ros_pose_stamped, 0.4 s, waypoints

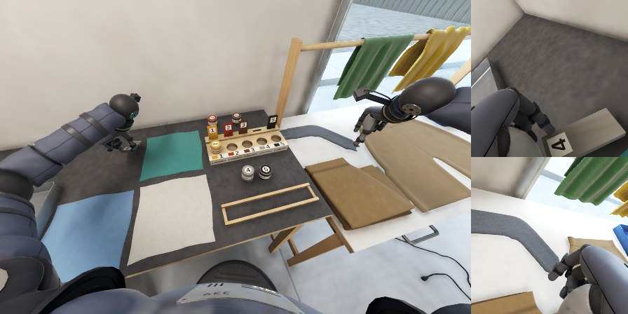R 560 -369 1033, 0 1 -100, 94 -35 0, 38, tips 15 10 124, 15 83 126, 6 44 74, -10 40 66, -22 39 60. L 517 483 936, 0 2 -100, 12 -99 -2, 25, tips 15 -14 125, 15 -65 125, 7 -44 66, -10 -42 59, -21 -41 54. Base. Head 5 50. Camera 127 7 1392, 64 6 -77, 9 -100 0
right_pose: {position: {x: 0.5601, y: -0.3695, z: 1.0331}, orientation: {x: -0.820, y: -0.572, z: -0.003, w: 0.003}}
right_gripper: {position: 0.0383}
right_thumb: {thumb_x: 0.0154, thumb_y: 0.0102, thumb_z: 0.1244}
right_index: {index_x: 0.0148, index_y: 0.0834, index_z: 0.1256}
right_middle: {middle_x: 0.0064, middle_y: 0.0436, middle_z: 0.0742}
right_ring: {ring_x: -0.0100, ring_y: 0.0399, ring_z: 0.0661}
right_little: {little_x: -0.0216, little_y: 0.0390, little_z: 0.0595}
left_pose: {position: {x: 0.5170, y: 0.4828, z: 0.9364}, orientation: {x: -0.998, y: -0.058, z: 0.001, w: 0.010}}
left_gripper: {position: 0.0253}
left_thumb: {thumb_x: 0.0151, thumb_y: -0.0143, thumb_z: 0.1246}
left_index: {index_x: 0.0151, index_y: -0.0651, index_z: 0.1254}
left_middle: {middle_x: 0.0068, middle_y: -0.0441, middle_z: 0.0663}
left_ring: {ring_x: -0.0103, ring_y: -0.0420, ring_z: 0.0591}
left_little: {little_x: -0.0214, little_y: -0.0410, little_z: 0.0535}
base: {forward: 0.0000, left: 0.0000, turn_left: 0.000}
head: {pan: 0.086, tilt: 0.871}

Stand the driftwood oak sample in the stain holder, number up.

right_pose: {position: {x: 0.5600, y: -0.3697, z: 1.0329}, orientation: {x: -0.820, y: -0.572, z: -0.003, w: 0.003}}
right_gripper: {position: 0.0382}
right_thumb: {thumb_x: 0.0154, thumb_y: 0.0104, thumb_z: 0.1244}
right_middle: {middle_x: 0.0064, middle_y: 0.0436, middle_z: 0.0743}
right_ring: {ring_x: -0.0100, ring_y: 0.0398, ring_z: 0.0662}
right_little: {little_x: -0.0216, little_y: 0.0391, little_z: 0.0596}
left_pose: {position: {x: 0.5165, y: 0.4824, z: 0.9392}, orientation: {x: -0.999, y: -0.053, z: 0.001, w: 0.010}}
left_gripper: {position: 0.0103}
left_thumb: {thumb_x: 0.0153, thumb_y: -0.0211, thumb_z: 0.1235}
left_index: {index_x: 0.0159, index_y: -0.0593, index_z: 0.1239}
left_middle: {middle_x: 0.0067, middle_y: -0.0441, middle_z: 0.0670}
left_ring: {ring_x: -0.0096, ring_y: -0.0414, ring_z: 0.0599}
left_little: {little_x: -0.0206, little_y: -0.0402, little_z: 0.0542}
head: {pan: 0.088, tilt: 0.872}
